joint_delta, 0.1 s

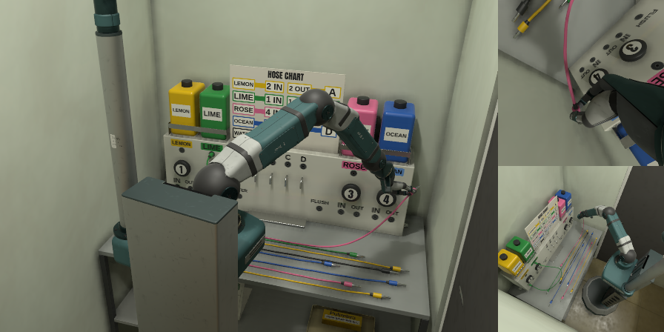R joints 27 60 76 -3 -121, 721 -376 256, 48 -82 -32, 45 54 -72, 2, tips 16 35 124, 16 60 126, 6 45 62. Torso joints 820. Base. Camera -812 -524 1072, 80 40 -45, 45 -89 1

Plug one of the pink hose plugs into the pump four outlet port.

R491578454470425498t502525490i505475490m500500500
